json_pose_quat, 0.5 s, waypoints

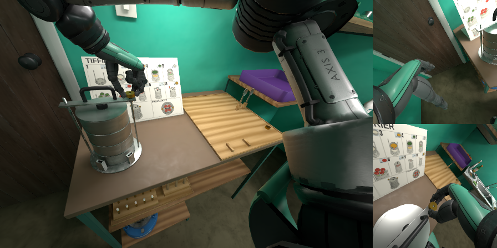R 544 -137 249, 0 0 -100, 17 -98 0, 19, tips 16 30 124, 24 63 126, 6 64 125, -10 43 56, -22 42 51. L 459 244 282, 0 0 -100, -100 0 0, 96, tips 15 12 123, 21 -106 124, 4 -106 125, -13 -107 122, -28 -104 102. Base. Head -35 29. Camera 164 -52 439, 60 -50 -62, -56 -82 12
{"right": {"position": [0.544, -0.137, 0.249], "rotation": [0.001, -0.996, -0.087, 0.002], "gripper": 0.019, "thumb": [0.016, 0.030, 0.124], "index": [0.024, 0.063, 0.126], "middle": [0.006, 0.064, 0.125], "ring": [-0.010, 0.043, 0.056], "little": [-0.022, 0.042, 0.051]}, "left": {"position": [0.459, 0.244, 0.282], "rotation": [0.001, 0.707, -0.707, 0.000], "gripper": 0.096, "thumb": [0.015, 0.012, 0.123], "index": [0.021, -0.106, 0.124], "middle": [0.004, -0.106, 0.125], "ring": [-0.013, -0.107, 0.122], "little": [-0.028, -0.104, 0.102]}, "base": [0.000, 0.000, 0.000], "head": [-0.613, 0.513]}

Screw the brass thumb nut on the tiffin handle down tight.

{"right": {"position": [0.541, -0.137, 0.248], "rotation": [0.006, -0.851, -0.525, 0.004], "gripper": 0.028, "thumb": [0.016, 0.025, 0.124], "index": [0.024, 0.067, 0.126], "middle": [0.006, 0.069, 0.125], "little": [-0.021, 0.041, 0.052]}, "left": {"position": [0.458, 0.244, 0.282]}, "head": [-0.611, 0.513]}
